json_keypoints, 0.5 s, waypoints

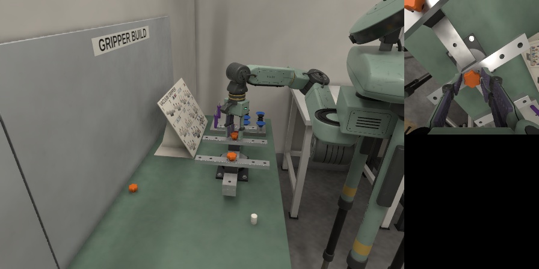R 563 -110 168, 0 0 -100, 91 -41 0, 40. Base. Camera 355 824 644, 31 -84 -45, -94 -35 -1
{"arm": {"points": [563.1, -110.3, 287.8, 535.8, -97.9, 167.8, 590.3, -122.7, 167.8]}, "base": [0.0, 0.0, 0.000]}

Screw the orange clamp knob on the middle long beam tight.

{"arm": {"points": [564.0, -110.4, 287.7, 541.8, -130.5, 167.7, 586.2, -90.4, 167.7]}, "base": [0.1, 0.0, 0.000]}
